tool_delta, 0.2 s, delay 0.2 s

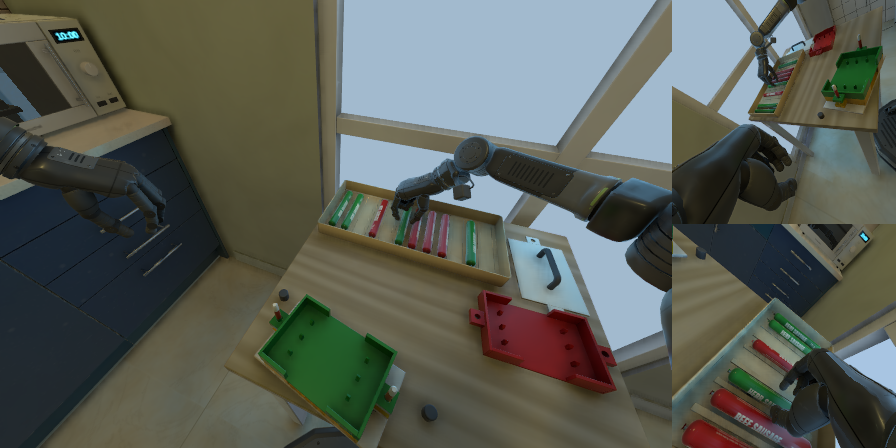R 189 435 470, 0 100 0, -93 0 37, 12, tips 15 28 124, 15 65 125, 7 44 74, -10 40 66, -21 39 59. L -320 279 274, 0 100 0, -91 0 -41, 17, tips 15 -31 124, 21 -63 125, 4 -63 126, -13 -63 122, -28 -66 109. Base. Head -3 35. Camera 1272, 1 70 72, 100 -1 0

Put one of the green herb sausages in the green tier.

R500499512500500500499t501500500i500500500m500500500r500500500l500500500 L500500500500500500501t500500500i500500500m500501500r500500500l500501500 B500500500 E500499
